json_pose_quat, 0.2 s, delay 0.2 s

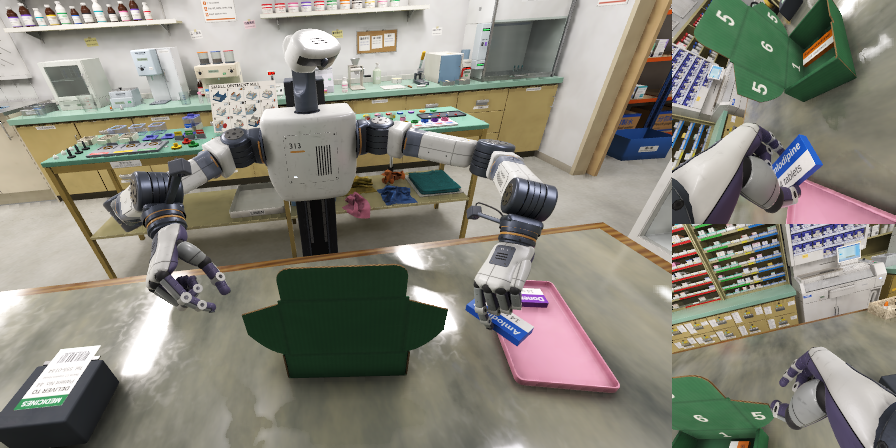R 673 -182 225, 29 69 -67, 92 -38 0, 11, tips 15 28 124, 15 65 125, 6 44 75, -10 40 66, -21 39 59. L 680 310 101, 30 16 -94, -47 88 0, 29, tips 15 -16 124, 15 -76 125, 6 -45 62, -11 -42 56, -22 -42 51. Base. Camera 1041 -15 569, -84 7 -53, 12 99 -5
{"right": {"position": [0.673, -0.182, 0.225], "rotation": [0.225, -0.760, -0.508, -0.339], "gripper": 0.011, "thumb": [0.015, 0.028, 0.124], "index": [0.015, 0.065, 0.125], "middle": [0.006, 0.044, 0.075], "ring": [-0.010, 0.040, 0.066], "little": [-0.021, 0.039, 0.059]}, "left": {"position": [0.680, 0.310, 0.101], "rotation": [0.167, -0.239, 0.956, 0.044], "gripper": 0.029, "thumb": [0.015, -0.016, 0.124], "index": [0.015, -0.076, 0.125], "middle": [0.006, -0.045, 0.062], "ring": [-0.011, -0.042, 0.056], "little": [-0.022, -0.042, 0.051]}, "base": [0.000, 0.000, 0.000]}

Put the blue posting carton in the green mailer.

{"right": {"thumb": [0.015, 0.028, 0.125], "little": [-0.020, 0.039, 0.059]}, "left": {"position": [0.663, 0.273, 0.109], "rotation": [0.170, -0.084, 0.982, 0.015], "gripper": 0.014, "thumb": [0.015, -0.028, 0.122], "index": [0.016, -0.064, 0.123], "middle": [0.006, -0.045, 0.063], "ring": [-0.011, -0.043, 0.056], "little": [-0.021, -0.041, 0.052]}}
